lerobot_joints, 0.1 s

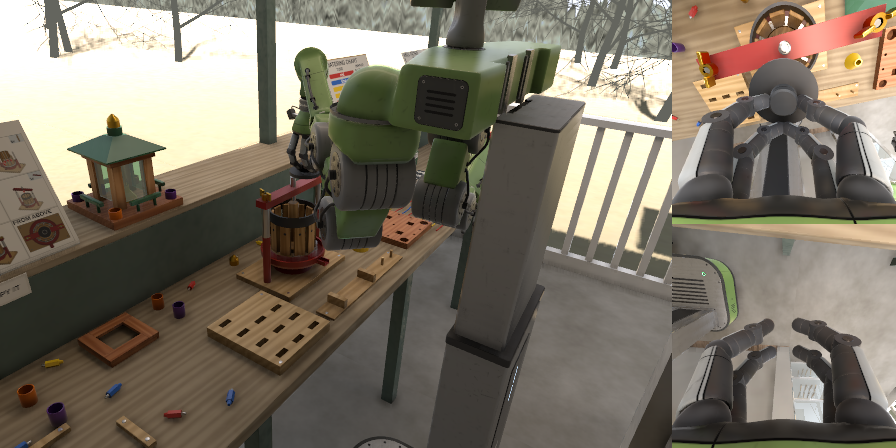R joints 85 -25 76 59 126 140 125, 113 -583 113, 0 -1 -100, 10 -99 1, 19, tips 19 -18 146, 18 17 146, -18 18 147, -18 -17 147. L joints -44 37 77 3 108 161 -133, 459 -173 357, 0 0 -100, -26 -96 0, 25, tips 19 19 146, 18 -21 146, -18 -5 146, -18 4 146. Torso joints 705. Base. Camera -241 814 785, 47 -76 -44, -84 -54 5
{"right_j1.pos": 85.3, "right_j2.pos": -24.8, "right_j3.pos": 75.5, "right_j4.pos": 58.5, "right_j5.pos": 126.3, "right_j6.pos": 139.5, "right_j7.pos": 125.3, "right_grip.pos": 15, "right_thumb_x.pos": 18.5, "right_thumb_y.pos": -17.9, "right_thumb_z.pos": 146.2, "right_index_x.pos": 18.4, "right_index_y.pos": 16.9, "right_index_z.pos": 146.2, "right_middle_x.pos": -18.4, "right_middle_y.pos": 17.8, "right_middle_z.pos": 146.6, "right_ring_x.pos": -18.4, "right_ring_y.pos": -17.3, "right_ring_z.pos": 146.6, "left_j1.pos": -44.3, "left_j2.pos": 37.3, "left_j3.pos": 77.4, "left_j4.pos": 2.9, "left_j5.pos": 108.1, "left_j6.pos": 161.4, "left_j7.pos": -132.9, "left_grip.pos": 20, "left_thumb_x.pos": 18.9, "left_thumb_y.pos": 19.3, "left_thumb_z.pos": 145.6, "left_index_x.pos": 18.4, "left_index_y.pos": -21.3, "left_index_z.pos": 145.7, "left_middle_x.pos": -18.4, "left_middle_y.pos": -5.0, "left_middle_z.pos": 146.2, "left_ring_x.pos": -18.4, "left_ring_y.pos": 4.0, "left_ring_z.pos": 146.3, "t1.pos": 705.0, "forward.pos": 0.0, "left.pos": 0.0, "turn_left.pos": 0.0}

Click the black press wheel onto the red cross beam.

{"right_j1.pos": 85.2, "right_j2.pos": -24.8, "right_j3.pos": 75.5, "right_j4.pos": 58.5, "right_j5.pos": 126.3, "right_j6.pos": 139.5, "right_j7.pos": 125.4, "right_grip.pos": 15, "right_thumb_x.pos": 18.5, "right_thumb_y.pos": -18.0, "right_thumb_z.pos": 146.2, "right_index_x.pos": 18.4, "right_index_y.pos": 17.0, "right_index_z.pos": 146.1, "right_middle_x.pos": -18.4, "right_middle_y.pos": 18.5, "right_middle_z.pos": 146.6, "right_ring_x.pos": -18.4, "right_ring_y.pos": -17.4, "right_ring_z.pos": 146.5, "left_j1.pos": -44.3, "left_j2.pos": 37.4, "left_j3.pos": 77.3, "left_j4.pos": 2.9, "left_j5.pos": 108.1, "left_j6.pos": 161.4, "left_j7.pos": -132.9, "left_grip.pos": 8, "left_thumb_x.pos": 18.7, "left_thumb_y.pos": -11.1, "left_thumb_z.pos": 129.3, "left_index_x.pos": 18.9, "left_index_y.pos": 22.2, "left_index_z.pos": 119.3, "left_middle_x.pos": -18.4, "left_middle_y.pos": 37.3, "left_middle_z.pos": 111.7, "left_ring_x.pos": -18.4, "left_ring_y.pos": -38.1, "left_ring_z.pos": 110.8, "t1.pos": 705.0, "forward.pos": 0.0, "left.pos": -0.1, "turn_left.pos": 0.0}
